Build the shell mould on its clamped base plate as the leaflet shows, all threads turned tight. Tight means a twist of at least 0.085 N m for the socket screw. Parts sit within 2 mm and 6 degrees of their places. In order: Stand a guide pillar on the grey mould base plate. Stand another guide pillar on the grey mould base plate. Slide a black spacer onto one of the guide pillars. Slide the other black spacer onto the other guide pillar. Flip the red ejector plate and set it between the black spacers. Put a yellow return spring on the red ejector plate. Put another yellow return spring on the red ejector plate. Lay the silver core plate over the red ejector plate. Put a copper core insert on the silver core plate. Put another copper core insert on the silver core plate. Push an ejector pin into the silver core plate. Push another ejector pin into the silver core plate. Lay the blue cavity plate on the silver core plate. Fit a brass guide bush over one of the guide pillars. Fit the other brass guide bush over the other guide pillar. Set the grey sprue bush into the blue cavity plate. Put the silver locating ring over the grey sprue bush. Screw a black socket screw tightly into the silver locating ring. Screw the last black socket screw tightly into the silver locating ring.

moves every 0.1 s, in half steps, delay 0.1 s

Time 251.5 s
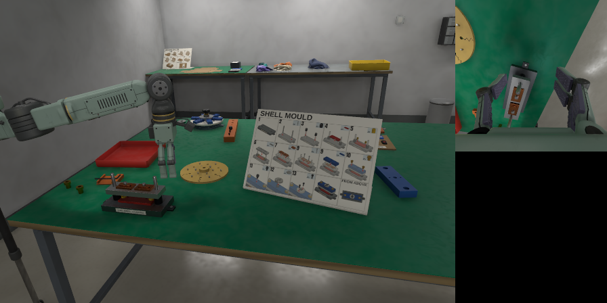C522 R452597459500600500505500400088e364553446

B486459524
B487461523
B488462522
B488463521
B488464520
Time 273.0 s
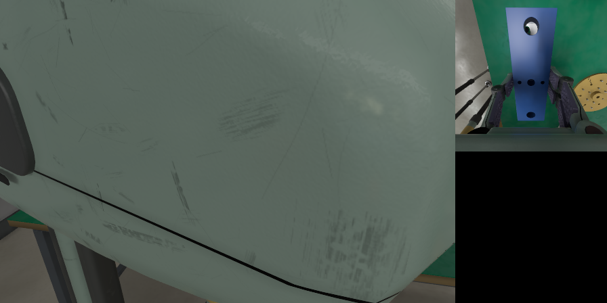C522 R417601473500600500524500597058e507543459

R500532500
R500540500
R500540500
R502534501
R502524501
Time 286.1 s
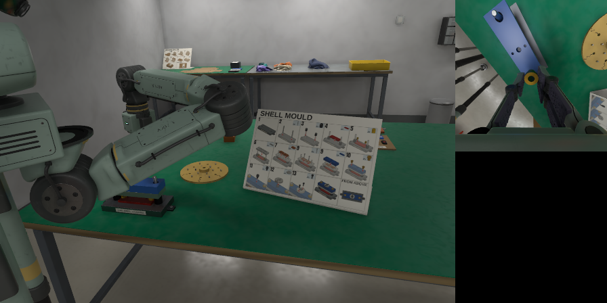C522 R431592469500600500569500572024e499542410

R524494490
R512496495
hold
R500500500
hold
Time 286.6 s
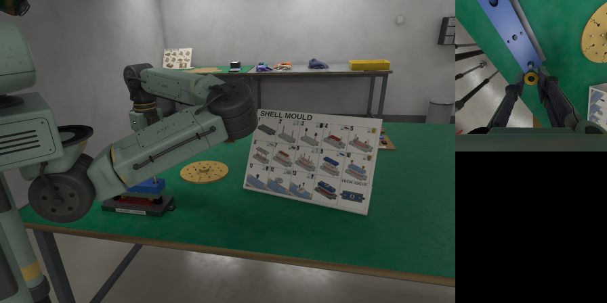C522 R437591467500600500569500572024e501541404

hold
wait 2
R497512501
R496524503
R496534503
R496534500
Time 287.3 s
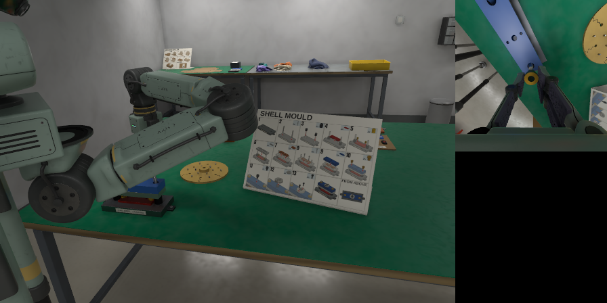C522 R436594467500600500569500572024e501542405

R496530498
R499520502
R500512500
hold
hold
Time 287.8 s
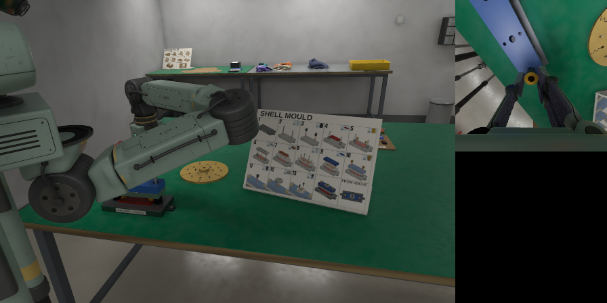C522 R436601467500600500569500572024e501545405

hold
R500512500
R500524500
R500526500
R500520500
R500512500
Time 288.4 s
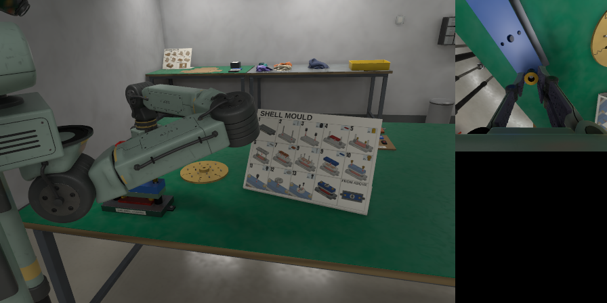C522 R436605467500600500569500572024e502547406

hold
hold
R500504500
R499504497
R501504498
hold
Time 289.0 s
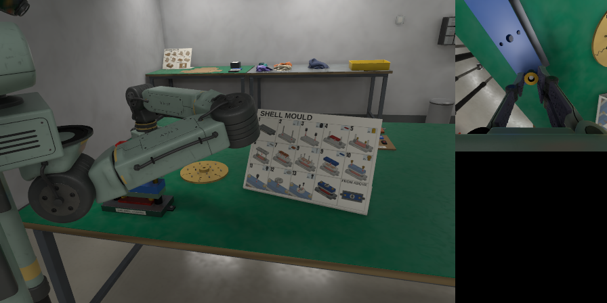C522 R436605467500600500569500572024e502547406

R503502499
R504504502
hold
R501504503
R499504502
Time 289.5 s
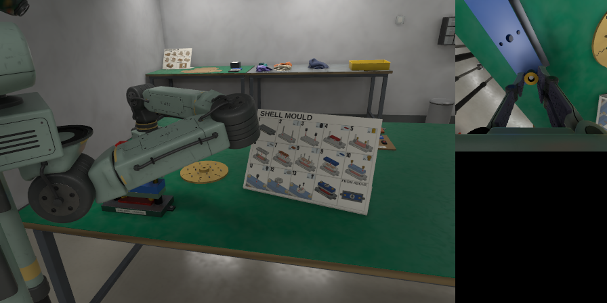C522 R436605467499600500569500572024e502547405

hold
R497504501
hold
R498504499
R499504497
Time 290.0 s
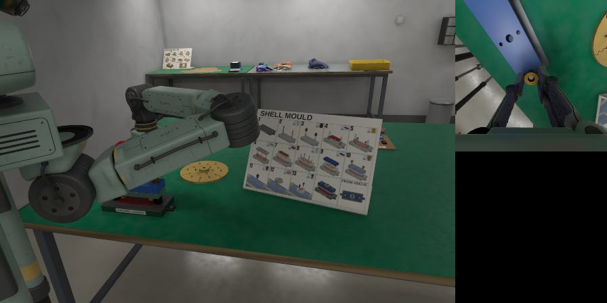C522 R436605467500600500569500572024e502547406

hold
R500506500
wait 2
R498504499
R497504496
R500502496
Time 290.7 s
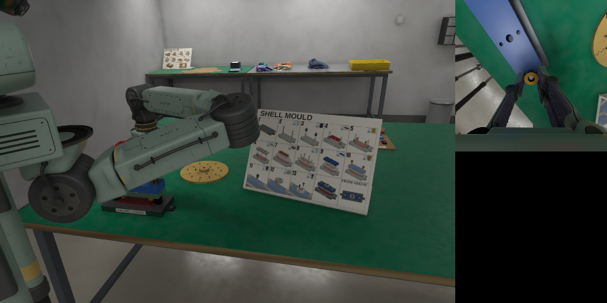C522 R436605467500600500569500572024e502547406

R502502496
R504502500
R505502503
R503502504
R500502504
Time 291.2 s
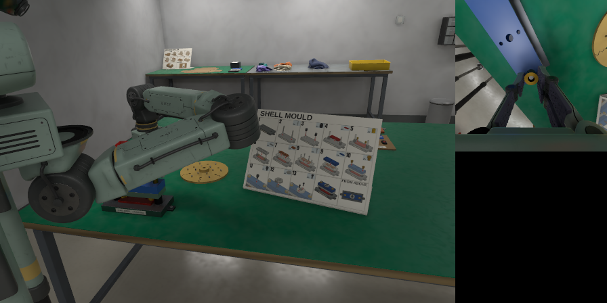C522 R436605467499600500569501572024e502547405

R497504505
R496504503
R496504500
R496504498
R497504496
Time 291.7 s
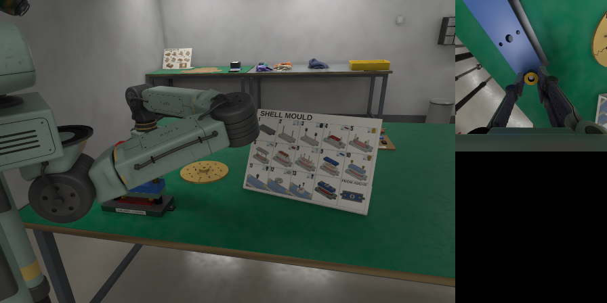C522 R436605467500600500569500572024e502547406

R498504495
R499504497
R502504501
R501502503
hold
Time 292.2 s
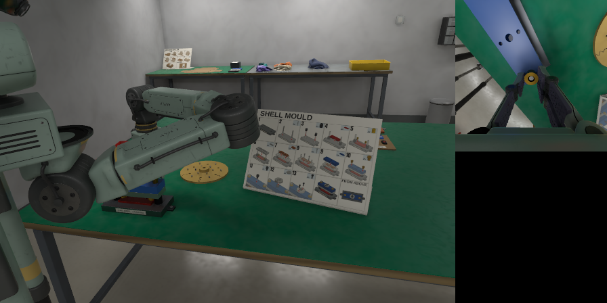C522 R436606467500600500569500572024e502547406

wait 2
R500508500
R500516500
R500520500
R500516500
R500510500
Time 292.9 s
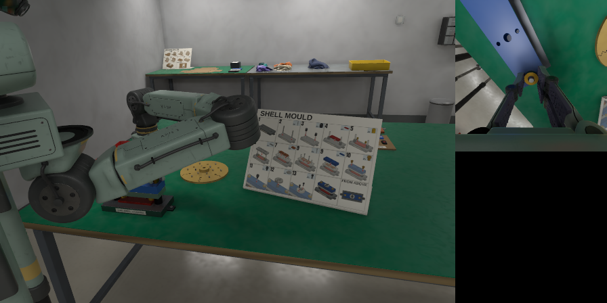C522 R436609467500600500569500572024e502548406

hold
hold
R500500500
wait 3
R500500500500500500513
R500502500
hold
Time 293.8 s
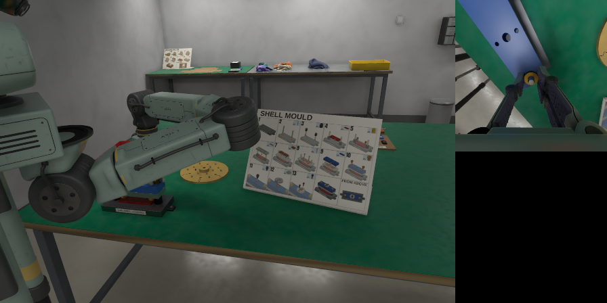C522 R436610467500600500569500572024e502549406

hold
hold
hold
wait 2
R502496501
R502480501
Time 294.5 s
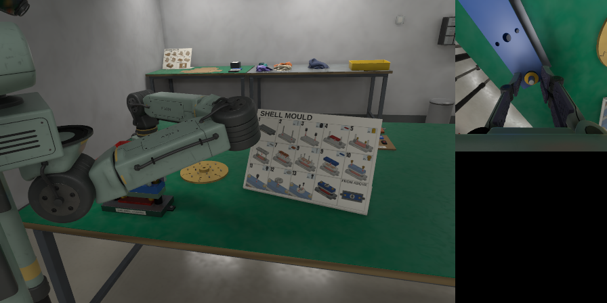C522 R436610467500600500569500572037e502549406

R490464502
R464452508
R432456516500498500524
R403476525
R384496531500496500500
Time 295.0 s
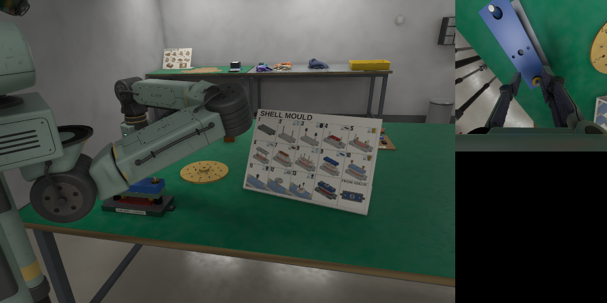C522 R425600470500600500569500573041e499543412

R376508533500494500500
R375516538
R383524541499496502500
R387532546501494503500
R388540551502494501500
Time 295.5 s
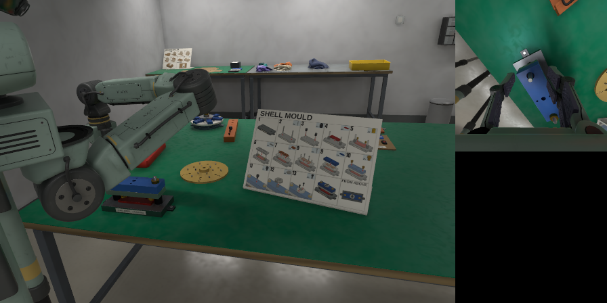C522 R392604480500600499565501576061e478538442

R396544551502496501500
R401546549502496501500
R415544545502496501500
R426540540
R439534533
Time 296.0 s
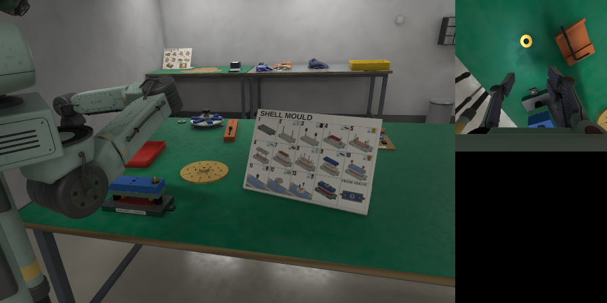C522 R366615493501600499562500578061e452544461

R448528529
R461520522
R474516515502498501500
R483510511
R493504505
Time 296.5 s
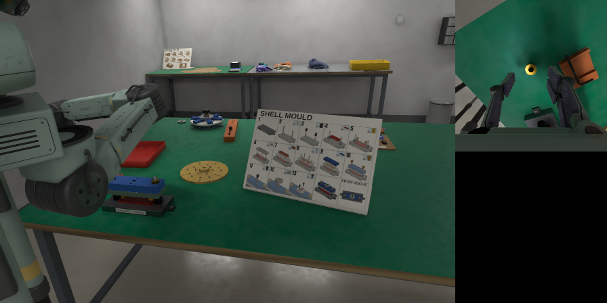C522 R355621499500600499562500579061e439549467

hold
R500500500
hold
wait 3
R501516498500500500480
R501532498
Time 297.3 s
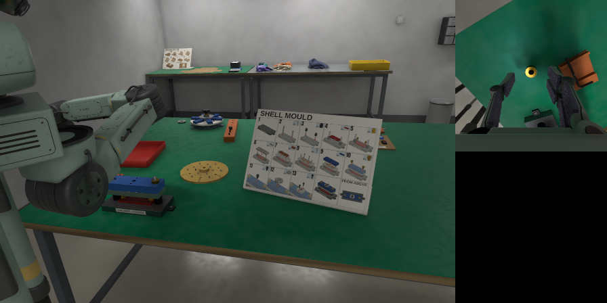C522 R354621499500600500562500579061e438549468

R500538500
R500534500
R500522500
hold
R500502500
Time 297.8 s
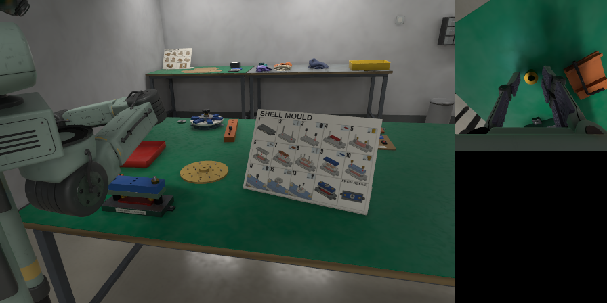C522 R354629499500600500562500579041e438553469

R500500500500500500460
hold
hold
hold
hold
